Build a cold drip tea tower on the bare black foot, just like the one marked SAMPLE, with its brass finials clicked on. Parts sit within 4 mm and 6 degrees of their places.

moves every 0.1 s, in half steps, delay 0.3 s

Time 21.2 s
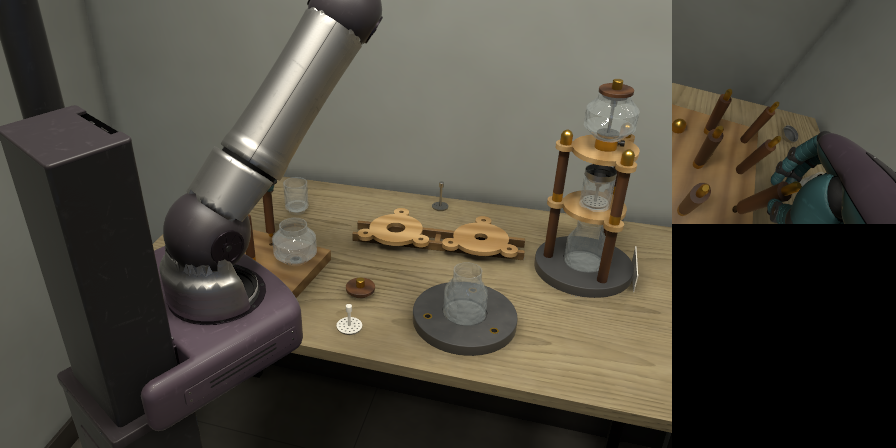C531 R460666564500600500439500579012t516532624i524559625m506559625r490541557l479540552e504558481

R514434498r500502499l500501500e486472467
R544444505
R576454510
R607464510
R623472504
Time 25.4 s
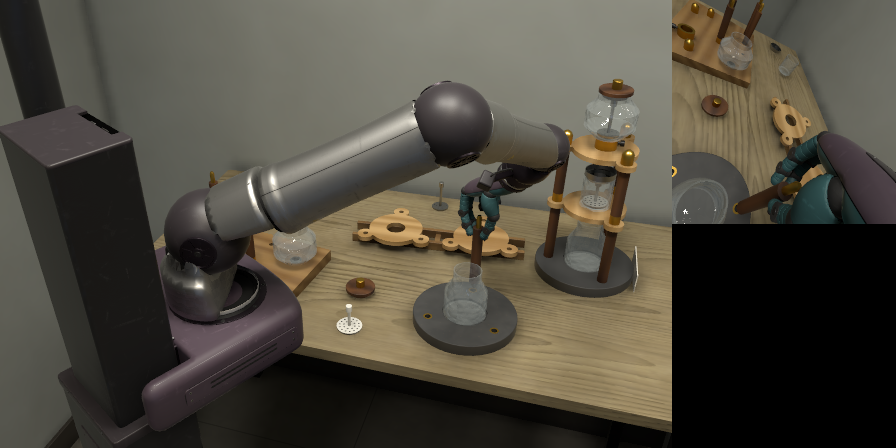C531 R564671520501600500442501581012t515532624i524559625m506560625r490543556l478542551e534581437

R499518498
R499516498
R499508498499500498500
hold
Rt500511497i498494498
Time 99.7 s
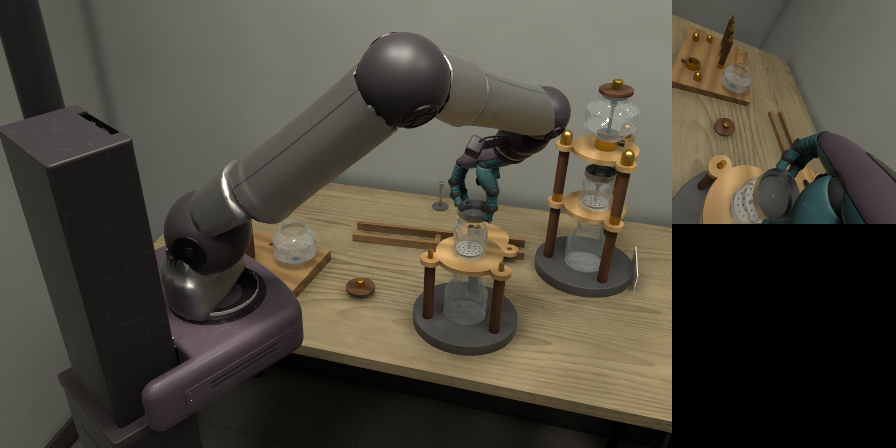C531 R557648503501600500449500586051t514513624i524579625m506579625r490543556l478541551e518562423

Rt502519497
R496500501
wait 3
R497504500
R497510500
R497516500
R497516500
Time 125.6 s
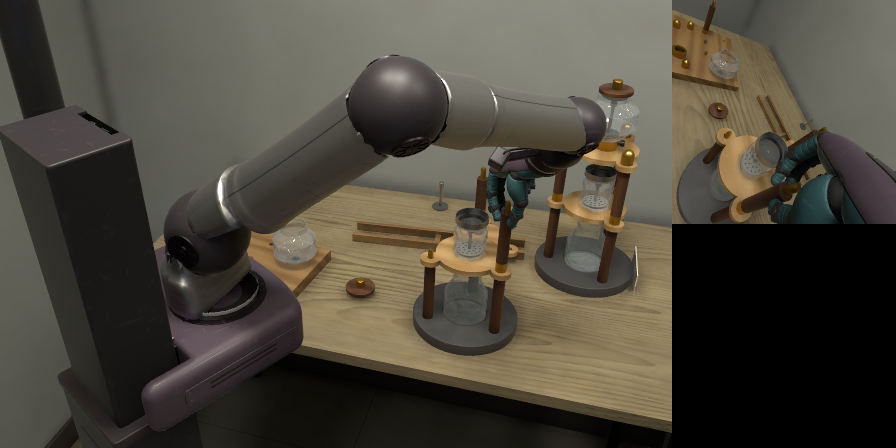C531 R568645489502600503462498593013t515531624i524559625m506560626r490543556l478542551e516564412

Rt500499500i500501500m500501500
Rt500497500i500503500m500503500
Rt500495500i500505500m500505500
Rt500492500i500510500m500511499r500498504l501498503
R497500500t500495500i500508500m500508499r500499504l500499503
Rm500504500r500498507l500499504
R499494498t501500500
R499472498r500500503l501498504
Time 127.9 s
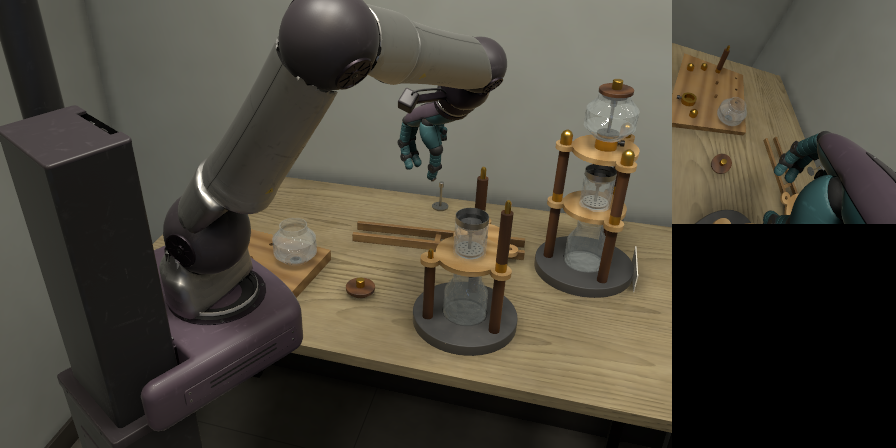C531 R529630508502600502450499587038t515520624i524573626m506573625r490540566l479539559e498547418

R380512556500484500500
R378514557501484502500
R381516557500484500500
R381516557500484500500
R380518556498484501500
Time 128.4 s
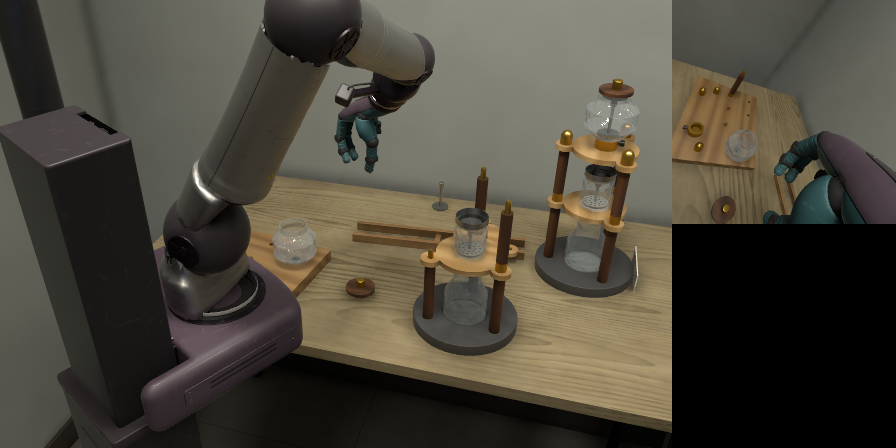C531 R503632521501600502440499580038t515520624i524573626m506573625r490540566l479539559e495544425

R380520556500484503500
R380520556501484502500
R383522556501484502500
R381524555500484500500
R381526555500484500500
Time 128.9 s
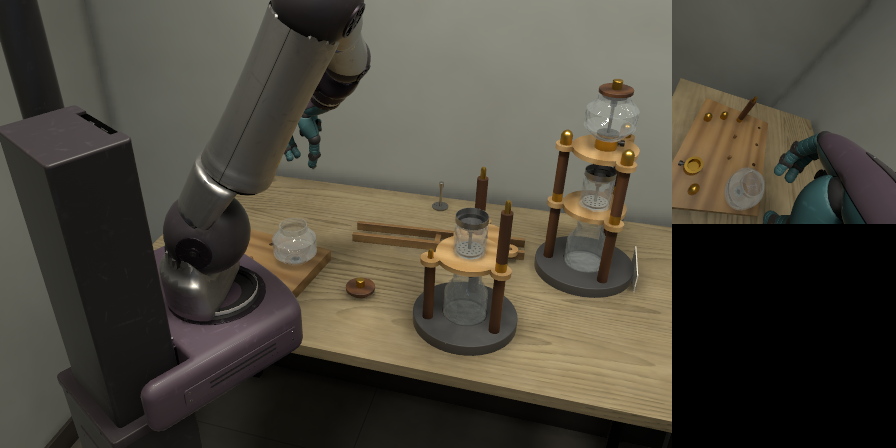C531 R477637534501600501431500572038t515520624i524573626m506573625r490540566l479539559e497543439

R381528555500486500500
R381530555501486502500
R384534555501486502500
R386536554501488502500
R387542552500488500500
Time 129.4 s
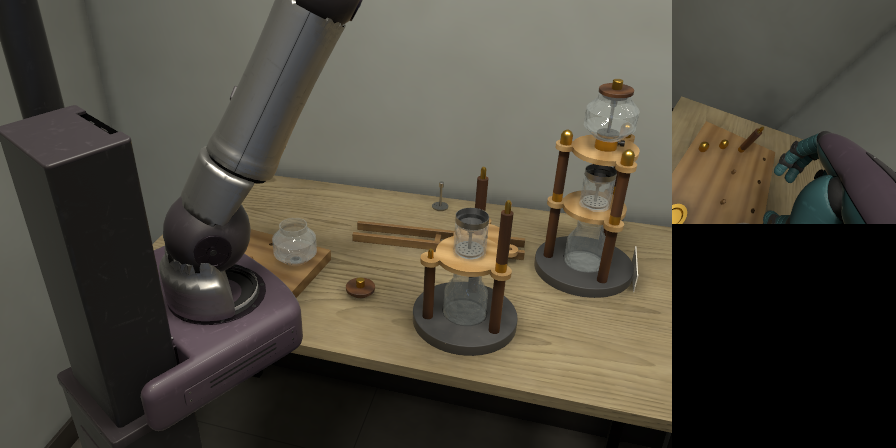C531 R449643548500600500422500563038t515520624i524573626m506573625r490540566l479539559e497544460

R390550550502490499500
R398560546502490499500
R411570540503492500500
R439570527
R469562513501498502500
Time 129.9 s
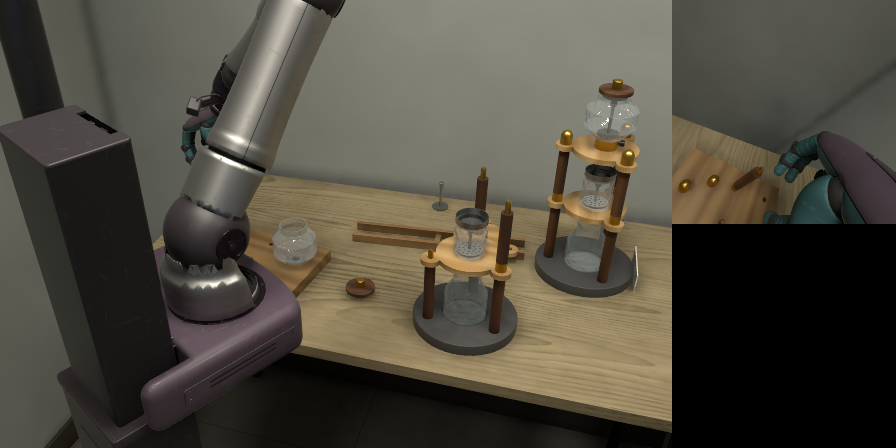C531 R426655560500600500417501556038t515520624i524573626m506573625r490540566l479539559e490551484

R490540501
hold
R500504497
hold
hold
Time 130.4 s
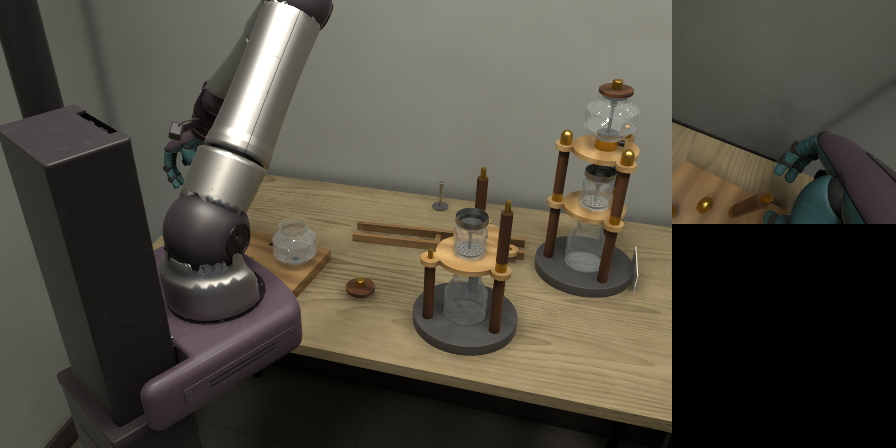C531 R420665562500600500416500555038t515520624i524573626m506573625r490540566l479539559e487558496

R500514497
R500532497
R500546497
R499550498
R499546498
R500542497
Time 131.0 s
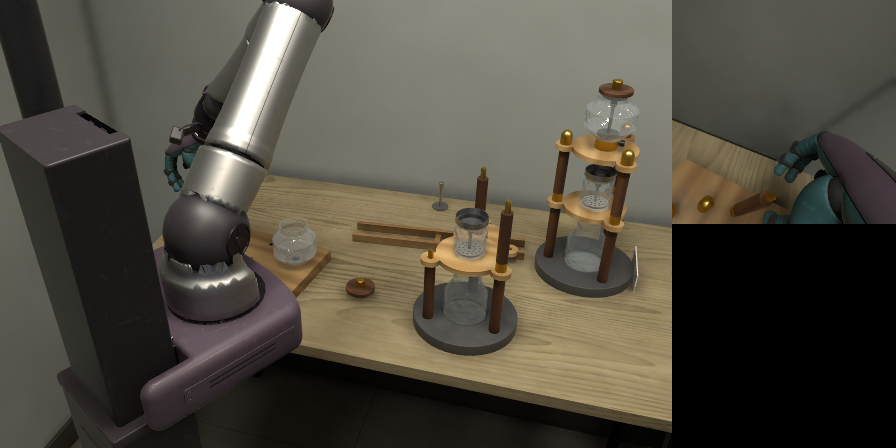C531 R420668563500600500416500555038t515520624i524573626m506573625r490540566l479539559e488560498

R500526497
hold
hold
Rt500506500i499492500m500494500
Rt500512500i499486500m500488500
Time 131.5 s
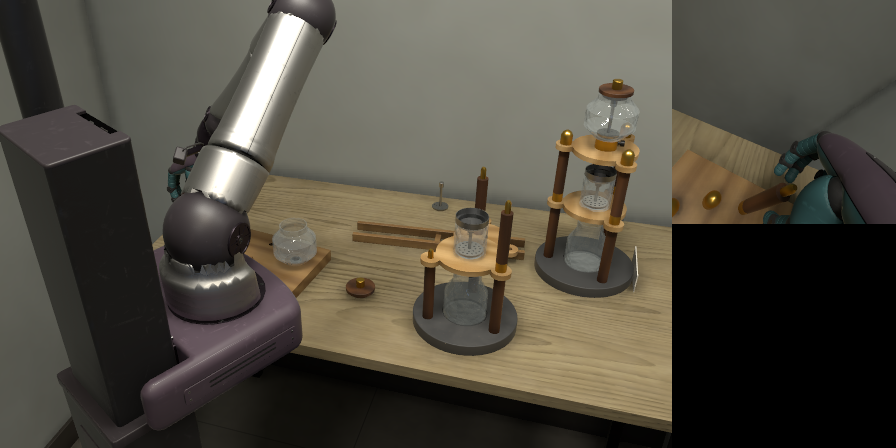C531 R420677563500600500416500555038t515520624i524573626m506573625r490540566l479539559e488565503

Rt500512500i500486499m500488500
Rt500511500i500492499
Rt500503500m500494500
Rt501504498i499497499m500497498
Rt501510496i499494498m499494497r500500497l500501498
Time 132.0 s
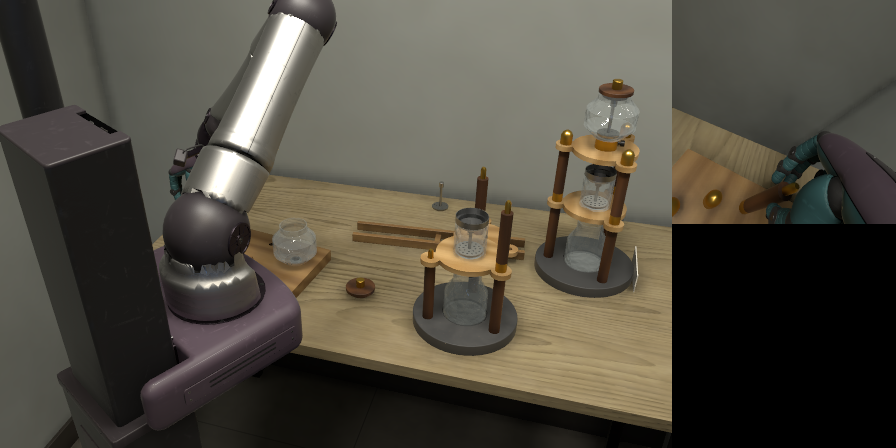C531 R420677563500600500416500555015t515530625i524559626m506562626r490540566l479539559e488565503

Rt502517494i498492497m499493496l501500497
R500496497t501516495r500500497l501500497
R500482497i499491497m500491496r500500497l501501498
R500466497l501501498
R500452497r500500497l500500498
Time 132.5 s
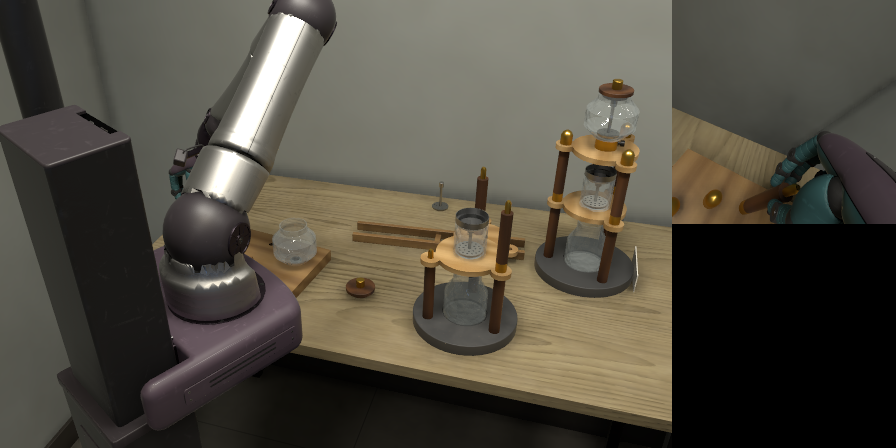C531 R420677563500600500416500555012t516532624i523558625m506560625r490540563l479539557e488565503

R500450497t501516495i498493498l500500498
R499464498r500501497l500500498
R499480498
Rr500501498l500501498
hold
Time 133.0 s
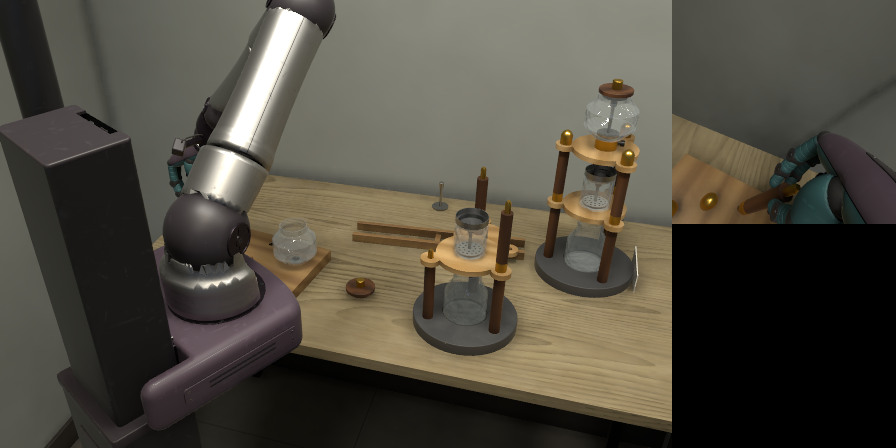C531 R420670563500600500416500555011t515532624i524556625m506560625r490540559l479540554e488560498

hold
R517480489r500501499l500501499
R535462479502502499500
R561446464502504499500
R582442452500508500500
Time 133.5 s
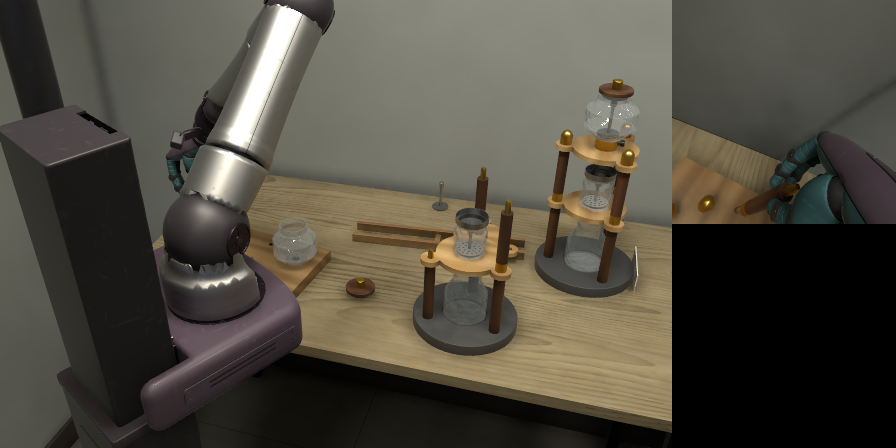C531 R420668563500600500416500555011t515532624i524556625m506560625r490541557l478541551e488560497

R599444446498508501500
R606448443498510501500
R607452441498510501500e540470391
R608454439500510500500
R608458439500510500500
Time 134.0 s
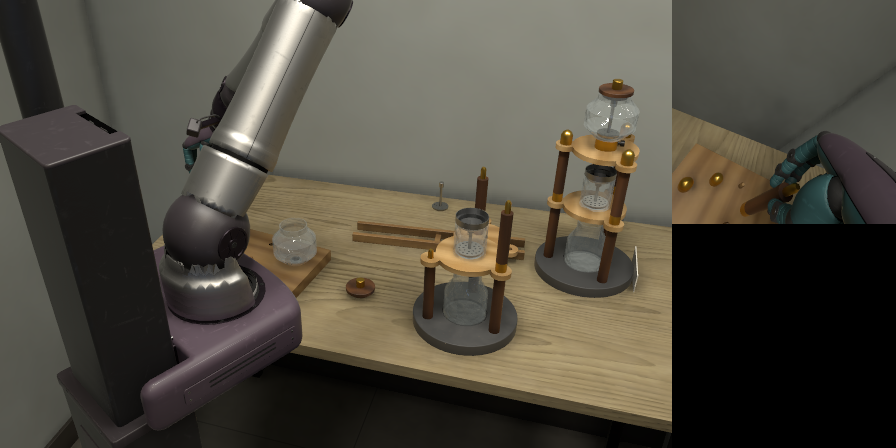C531 R435657555500600501419499558011t515532624i524557625m506560625r490542556l478542551e498552478

R611460439500512500500
R611462439498512501500
R611462439498512501500
R611462439498512501500
R611464439498512501500
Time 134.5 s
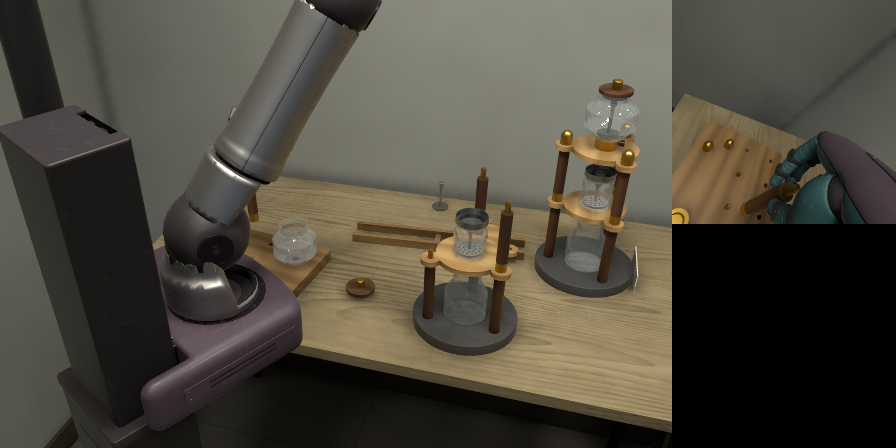C531 R459648542499600501424499565011t515532624i524557625m506560625r490542556l478542551e503547454

R611464439500512500500
R611466439500512500500
R612468440500514500500
R612470440497512500500
R612470438497512500500
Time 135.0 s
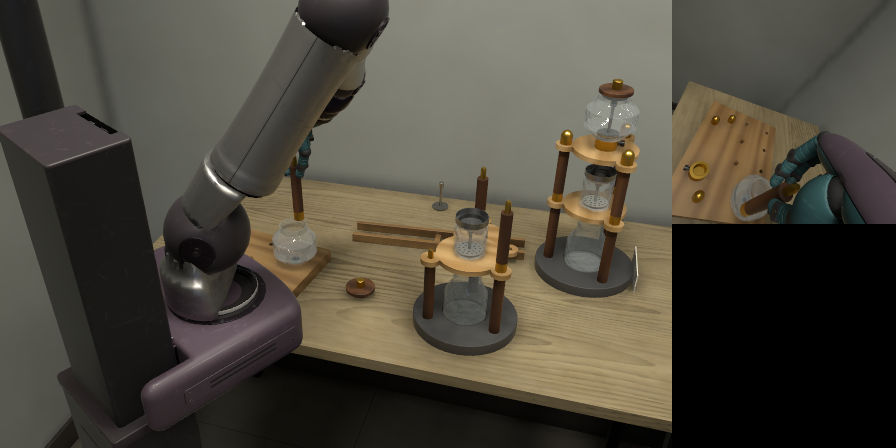C531 R483640529499600501430498572011t515532624i524557625m506560625r490542556l478542551e502546432

R612470438497512500500
R612472438500512500500
R613474439500510500500e500512466
R613478439500508500500
R612482440500508500500
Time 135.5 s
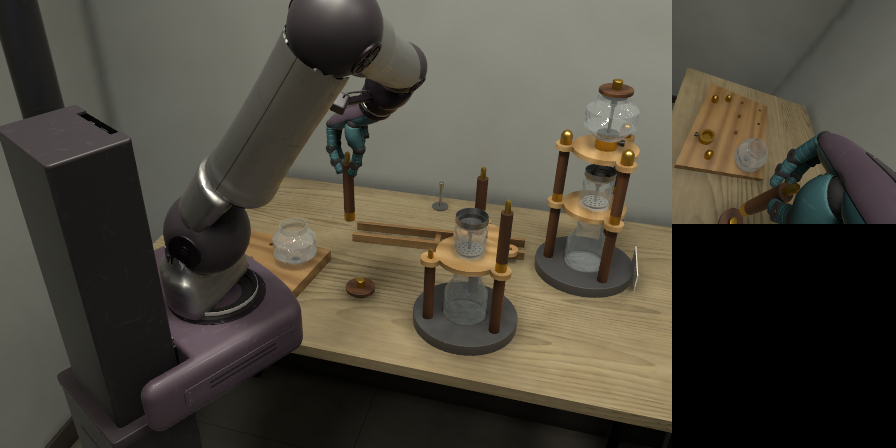C531 R510633515498600501438498578011t515532624i524557625m506560625r490542556l478542551e500548420

R603490443500506500500
R591498450498506501500
R561512464
R534524482499502498500
R512534493
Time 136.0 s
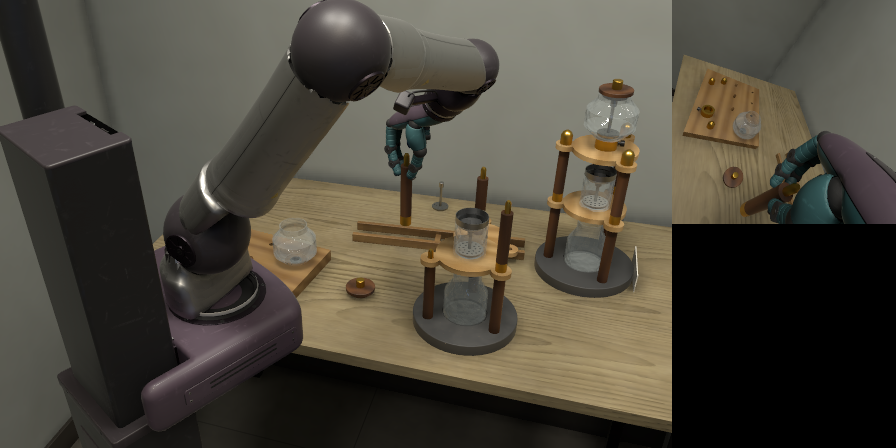C531 R532630503498600502442497582011t515532624i524557625m506560625r490542556l478542551e504553414

R503536497
R499526498
hold
hold
hold
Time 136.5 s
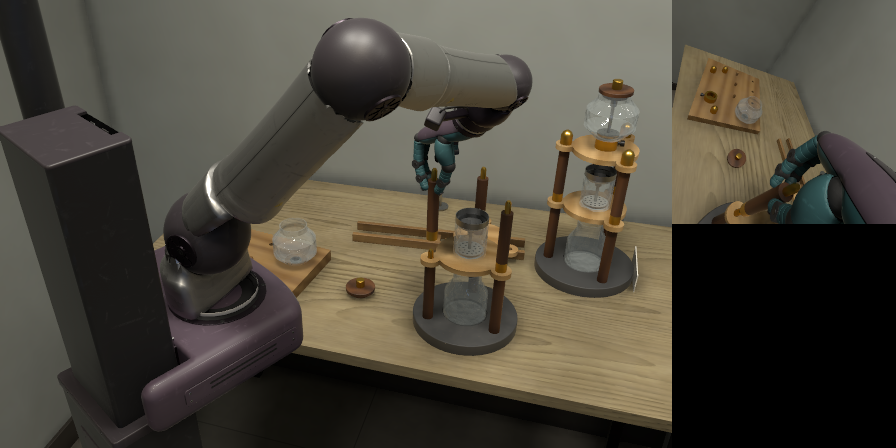C531 R539637500498600501443498582011t515532624i524557625m506560625r490542556l478542551e508556413

hold
hold
R497498500
R494498499
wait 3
R499506498
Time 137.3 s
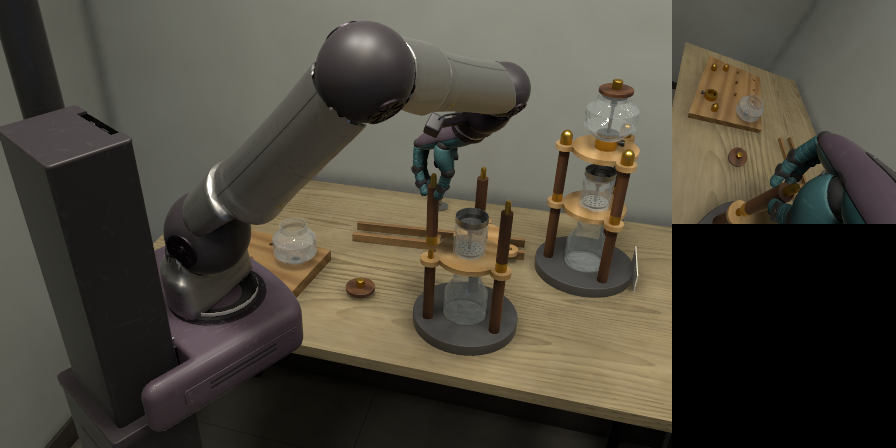C531 R538637500498600501443498582011t515532624i524557625m506560625r490542556l478542551e508556413

R500514497500500503500
R500518497
R500518497t500515495i498492497m500492497r500501499
R499518498
R496518498
R497520500
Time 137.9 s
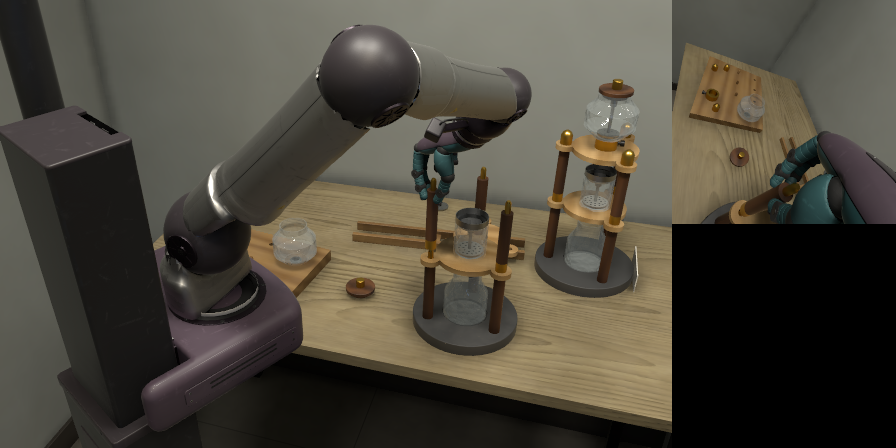C531 R539640500497600501443498582011t515532624i524556625m506560625r490543556l478542551e509557413

R497524497
R499520498
Rt501515495i499497499m499490496
Rt500512496i500498499
Rt501507498i500498499
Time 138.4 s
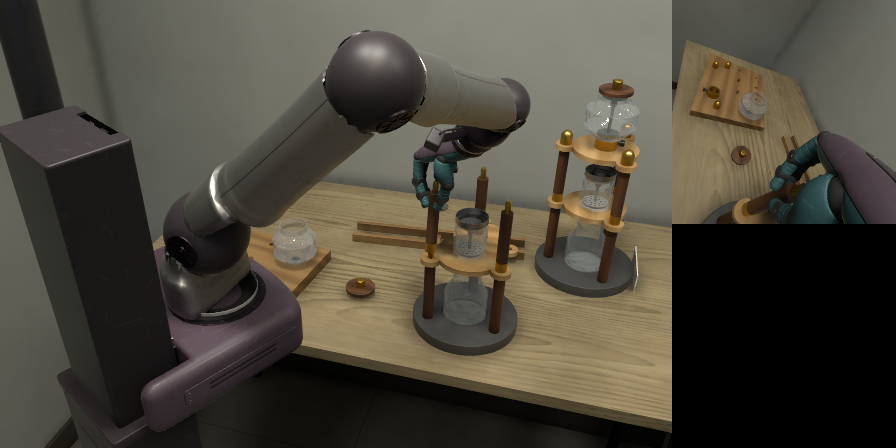C531 R539644500497600501443498582006t515535623i522550623m507561626r490543556l478542551e511559413

Rm500498500
Rt500494503i501506502m501505503r500497511l501497509
Rt500497502i500502501m500503502r500497510l501497508
Rt501505499i499498500m500498500r500499505l501499504
Rt500487502i500513501m500512501r500500502l500500502
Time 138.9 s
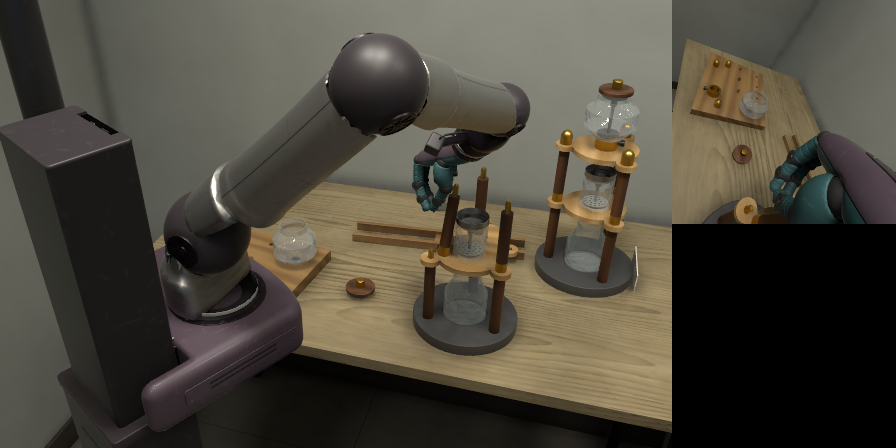C531 R539644500497600501443498582000t515542622i523553624m506553623r490542558l478541553e511559413

Rt500479502i501520501m500519501
hold
R497500500t500490500
hold
hold
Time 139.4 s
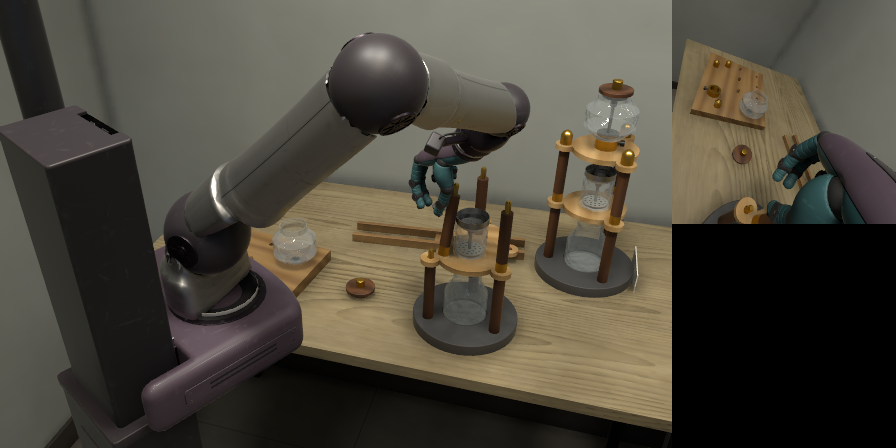C531 R539644500497600501443498582033t515523625i524571625m506571625r490540566l479539559e511559413

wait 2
R499492498
R499474498
R500458500
R504448502498500501500
R511452507497500503500
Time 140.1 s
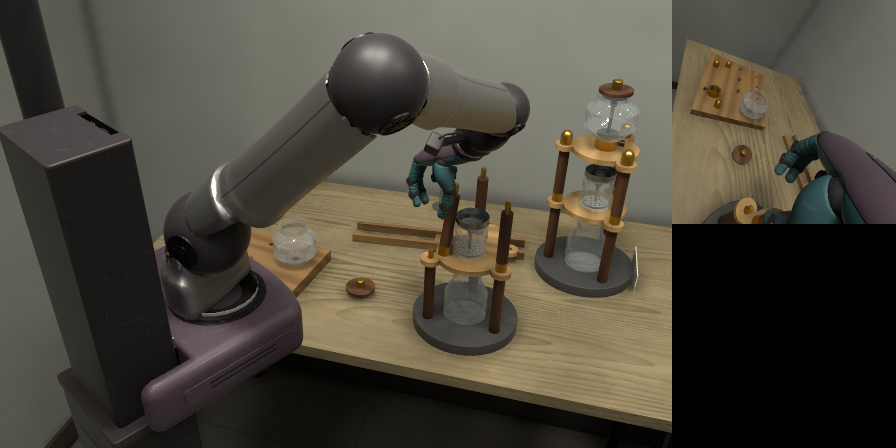C531 R539643500497600501443498582038t515520624i524573625m506573625r490540566l479539559e511558413

R524462514494500505500
R534478519491500508500
R539490522488500510500
R540496524488500510500
R539498522491500511500
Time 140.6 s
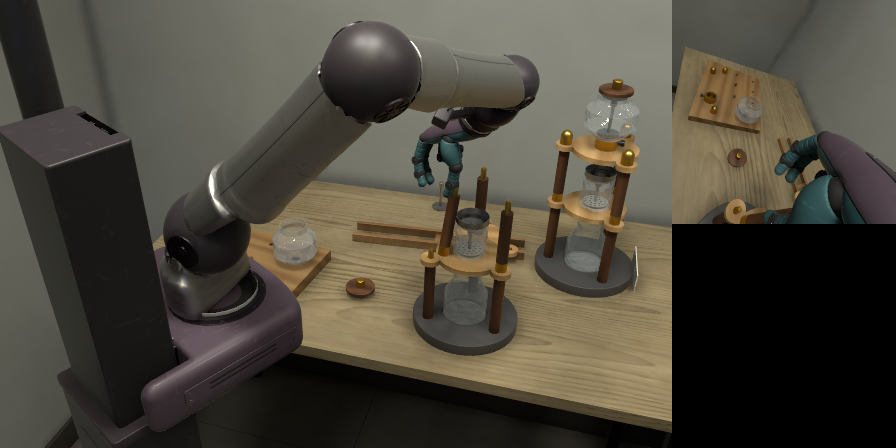C531 R542634502494600498443499582038t515520624i524573625m506573625r490540566l479539559e511557417

R533498517492500509500
R519500510494500505500
R507498505
hold
hold
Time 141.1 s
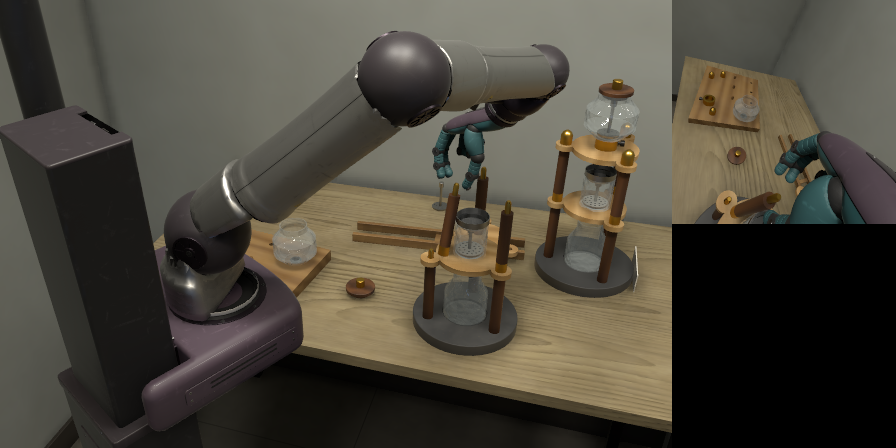C531 R550634506487599490443500582038t515520624i524573625m506573625r490540566l479539559e519562425

hold
R497516500
R496532498498500501500
R495544497
R495544497
R493540495
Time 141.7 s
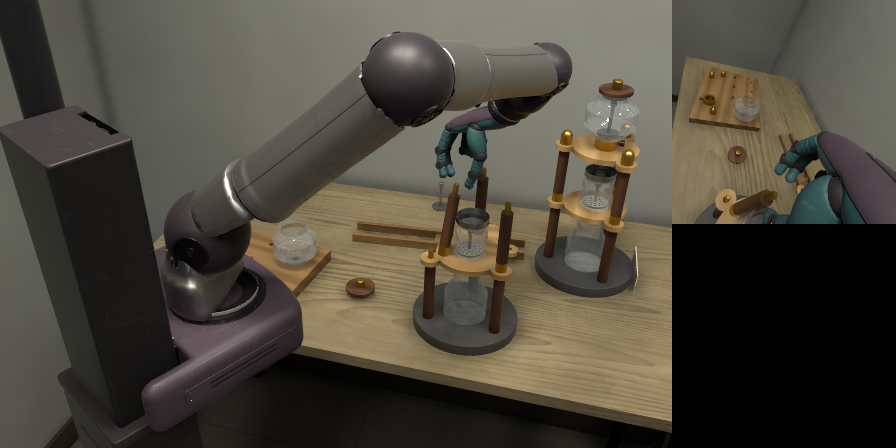C531 R550636506487599490443501582038t515520624i524573625m506573625r490540566l479539559e520563426

R493536495
R493524495500500500500
hold
hold
Rt500507500i500494500m500494500
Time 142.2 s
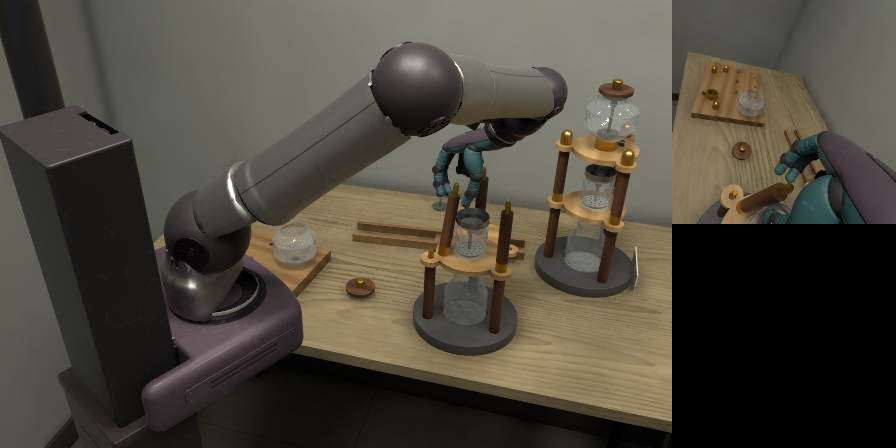C531 R549645505486598489443501582038t515520624i524573625m506573625r490540566l479539559e522566425

Rt500513500i500488500m500488500
Rt500512500i500488500m500488500
Rt500508500i500491500
Rt500504499i499497499m500498499
Rt501510497i499496498m500497498r500501498l500501498
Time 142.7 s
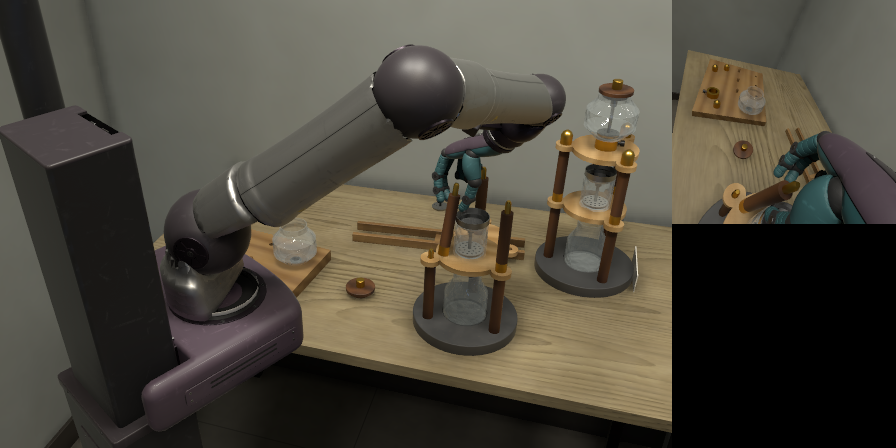C531 R549645505486598489443501582017t515531624i524563626m506563625r490540566l479539559e522566425

Rt502516494i498494497m500494497r500500497l501500497
Rl501501497
Rt501515495i498491497m500492497r500500497l501501498
R492496494505500493500t501514495r500500497l500500498
R484492487510500487500l500500498
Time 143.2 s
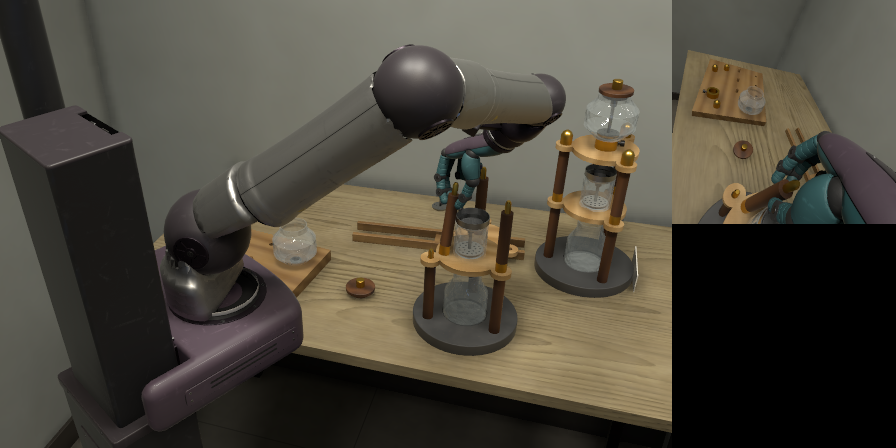C531 R549645505486598489443501582012t516534624i524562625m506561625r490540563l479539557e522566425

R477486482516500482500r500500497l500500498
R475482479517500480500
R480472485514500483500r500501497l500501498
R485466489509500489500
R484470493
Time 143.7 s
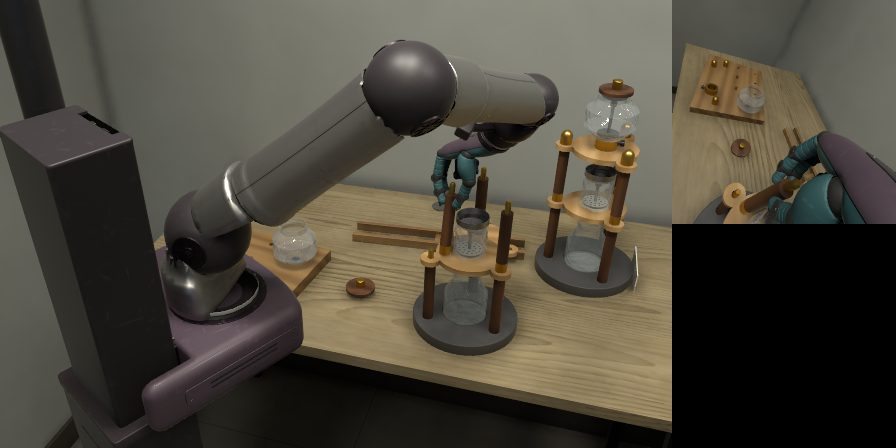C531 R547644503494600495443500582012t516534624i523561625m506561625r491540559l479540554e517562419

R475478492t500514495r499501499l500501499
R468488490
R467494489
R477498491i499492498r500501499
hold
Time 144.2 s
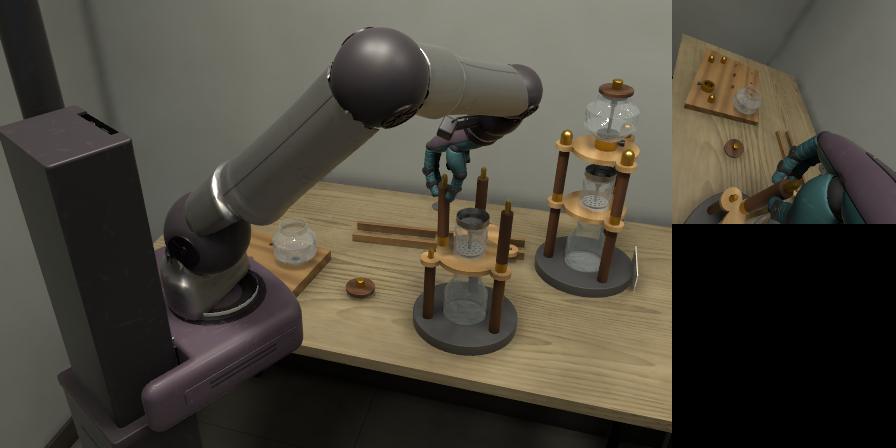C531 R543639501500600501443499582012t515534624i523561625m506561625r490541557l478542552e510557415

hold
R497498500
hold
R497500500
R497506497500500503500
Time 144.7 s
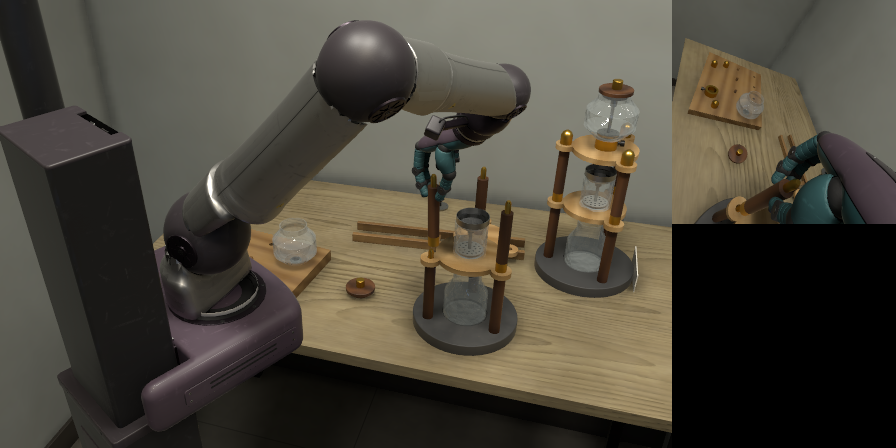C531 R539638500500600501443499582012t515534624i524561625m506561625r490542556l478542551e508556414

R499512496502500506500
R499516496
R499516498503500503500
R499518498
R497518500
R497520500
R497520500
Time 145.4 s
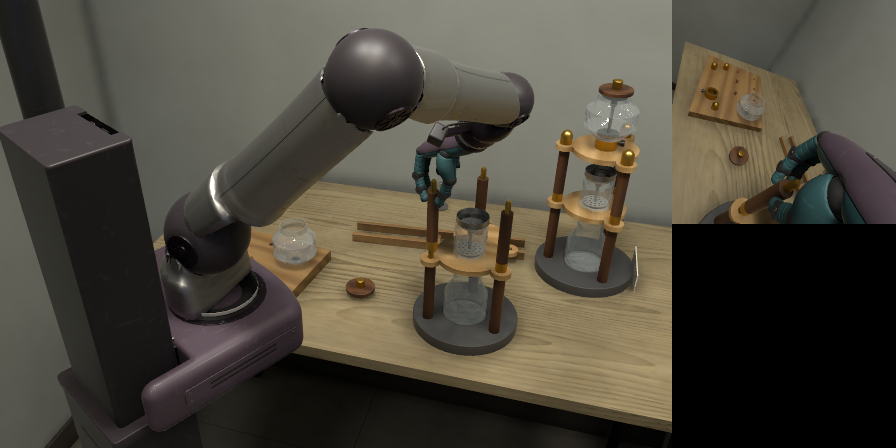C531 R539642500497600502443497582012t515534624i524561625m506561625r490542556l478542551e511558413

R497514500
hold
hold
hold
R497500497t500507498i499496499m500496499
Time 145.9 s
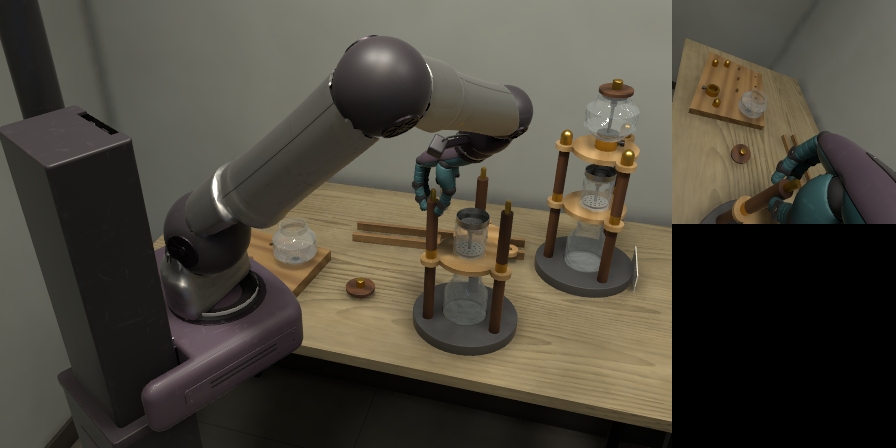C531 R539645500497600502443497582012t515534624i524561625m506561625r490542556l478542551e512560413

Rt501500500i500499500m500499500
Rt500498500i500502500m500502500
Rt500496500i500504500m500504500
Rt500493500i500509500m500508500r500499502l500499501
Rt500493500m500507500r500497503l500500503
Ri500504500r500499506l500499504
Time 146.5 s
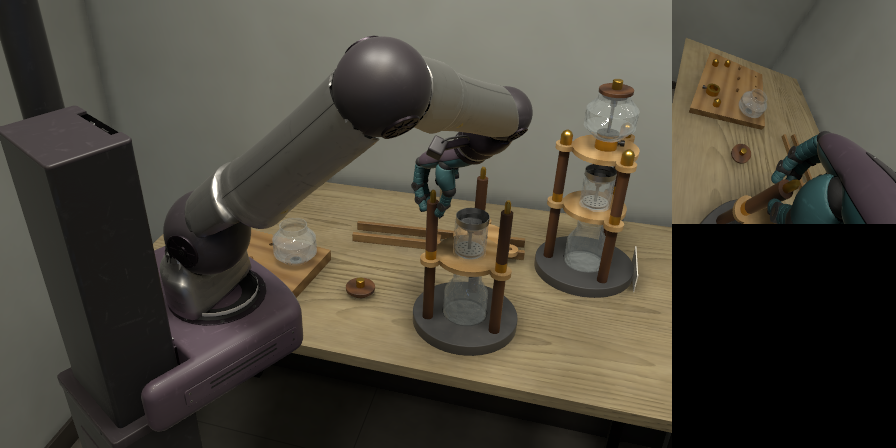C531 R539645500497600502443497582017t515531624i524563626m506563625r490542556l478542551e512560413

Rr500499504
R497484500r500500503l501497504
R497458500r500500502l501498503
R498430501r500500502l501499503
R497410505500504500500r500500502
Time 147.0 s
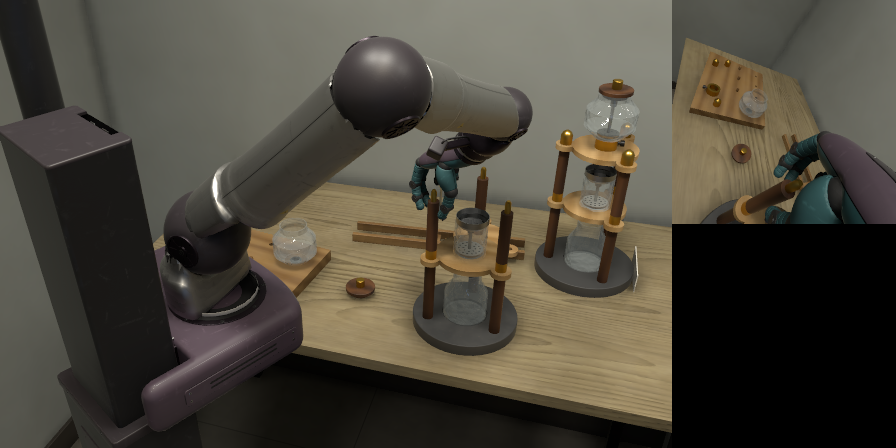C531 R539644500497600502443497582031t515524624i524570626m506570625r490540562l479539557e512560413

R495412525500510500500t500487501i500512500m500512500r500500502
R489428556500520500500r500500502l500500501
R488460588500528500500t500490500
R493492613500536500500
R500518622500542500500
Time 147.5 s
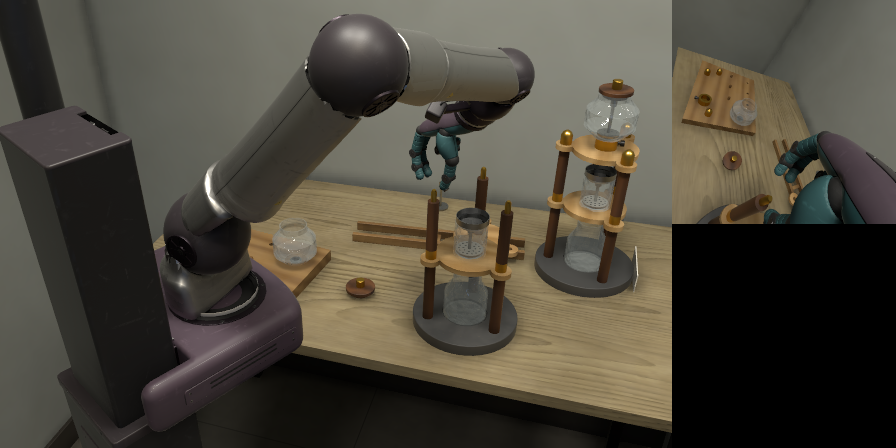C531 R539629504497600502448497585049t515515625i524579626m506579625r490540565l479539559e505553415

R510534622500546500500
R520546611499548498500
R528552602500548497500
R533556592500548497500
R538558586500548497500
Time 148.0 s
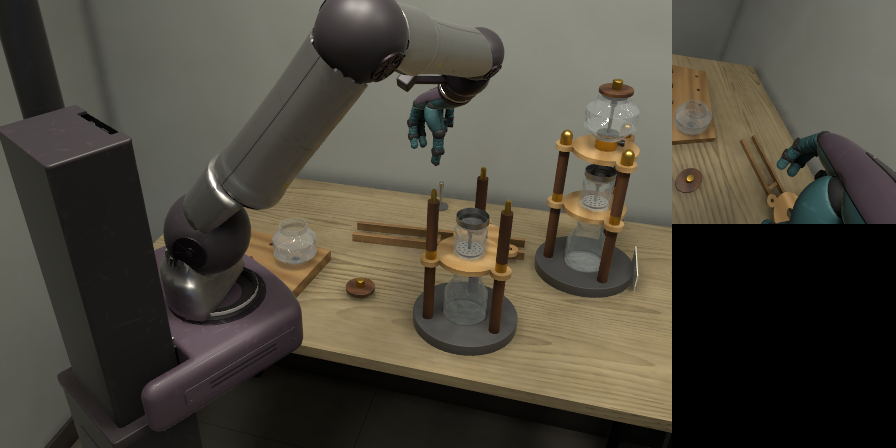C531 R540632529497600501476498597055t515512624i524582626m506582625r490540566l479539560e508551431

R543562579500548497500
R547564575500548497500
R551566570500548497500
R555568566500548497500
R561570561500548497500
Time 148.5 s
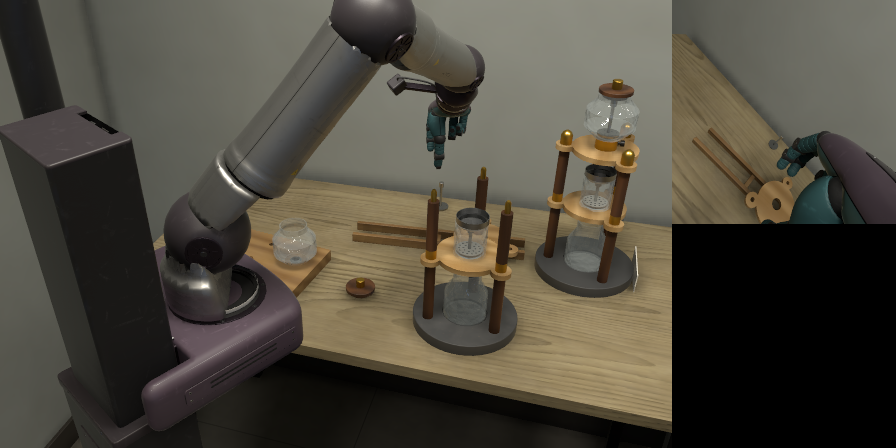C531 R548645548498600501511499599055t515512624i524582626m506582625r490540566l479539560e512553450

R566574557500548497500
R569578552499548498500
R574582548497548497500
R578588544497548497500
R581594541499546496500
